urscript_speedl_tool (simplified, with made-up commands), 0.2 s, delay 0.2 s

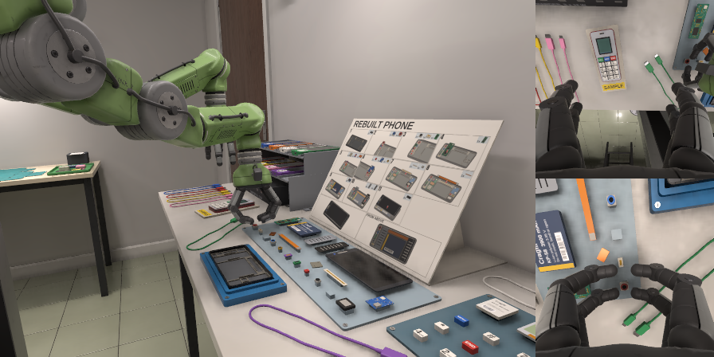R -43 277 826, 4 99 -17, -96 0 -26, 16, tips 18 -16 131, 18 16 131, -18 16 131, -18 -16 131. L -145 130 998, 0 100 0, 36 0 -93, 126, tips 18 74 147, 18 -74 147, -18 -74 147, -18 74 147. Base. Camera 303, -1 19 98, 100 5 0

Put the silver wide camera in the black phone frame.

right: speedl(in_tool([-0.002, 0.003, 0.001, 0.00, 0.00, 0.00]), a=5)
right: rq_move(223)
right: set_thumb([0.000, 0.000, 0.000])
right: set_index([0.000, 0.000, 0.000])
right: set_middle([0.000, 0.000, 0.000])
right: set_ring([0.000, 0.000, 0.000])
left: speedl(in_tool([0.000, 0.000, 0.000, 0.00, 0.00, 0.00]), a=5)
left: rq_move(0)
left: set_thumb([0.000, 0.000, 0.000])
left: set_index([0.000, 0.000, 0.000])
left: set_middle([0.000, 0.000, 0.000])
left: set_ring([0.000, 0.000, 0.000])
set_base([0.000, 0.000, 0.00])
